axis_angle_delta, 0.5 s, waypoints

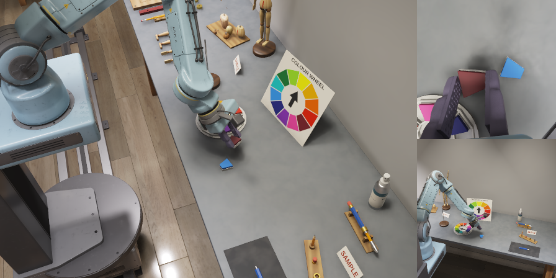R 506 -239 722, 34 -37 -86, -75 -67 -1, 29. Camera 271 -939 1576, 16 64 -75, 95 -32 -7

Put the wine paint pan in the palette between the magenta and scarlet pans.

position: 3.0 6.9 0.0; rotation: 0.00 0.01 -1.00 32.6; gripper: 2.4
